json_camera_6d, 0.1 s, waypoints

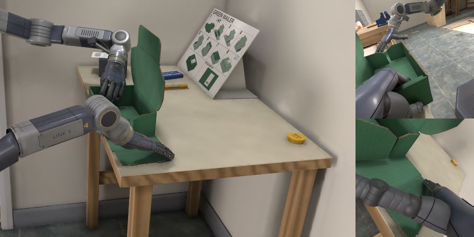R -110 136 1194, -4 90 44, 73 -28 63, 96, tips 122 1 31, 27 143 97, 5 154 101, -18 144 98, -40 123 85. L -259 -57 1490, -40 91 12, -31 -26 92, 3, tips 17 -40 123, 22 -59 126, 4 -57 124, -12 -56 121, -28 -56 109. Base. Camera 1389, 9 -91 -40
{"right": {"position": [-0.110, 0.136, 1.194], "rotation": [-0.683, -0.346, 0.643, 0.729, -0.276, 0.626], "gripper": 0.096, "thumb": [0.122, 0.001, 0.031], "index": [0.027, 0.143, 0.097], "middle": [0.005, 0.154, 0.101], "ring": [-0.018, 0.144, 0.098], "little": [-0.040, 0.123, 0.085]}, "left": {"position": [-0.259, -0.057, 1.490], "rotation": [-0.865, -0.328, -0.381, -0.305, -0.259, 0.916], "gripper": 0.003, "thumb": [0.017, -0.040, 0.123], "index": [0.022, -0.059, 0.126], "middle": [0.004, -0.057, 0.124], "ring": [-0.012, -0.056, 0.121], "little": [-0.028, -0.056, 0.109]}, "base": [0.000, 0.000, 0.000]}

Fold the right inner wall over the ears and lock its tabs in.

{"right": {"position": [-0.138, 0.141, 1.187], "rotation": [-0.634, -0.365, 0.681, 0.771, -0.233, 0.593], "gripper": 0.096, "thumb": [0.122, 0.001, 0.031], "index": [0.027, 0.147, 0.090], "middle": [0.004, 0.144, 0.111], "ring": [-0.018, 0.145, 0.098], "little": [-0.040, 0.123, 0.085]}, "left": {"position": [-0.266, -0.051, 1.491], "rotation": [-0.849, -0.403, -0.342, -0.254, -0.256, 0.933], "gripper": 0.000, "thumb": [0.019, -0.069, 0.108], "index": [0.020, -0.040, 0.118], "middle": [0.004, -0.052, 0.121], "ring": [-0.012, -0.053, 0.120], "little": [-0.027, -0.056, 0.109]}, "base": [0.000, 0.000, 0.000]}
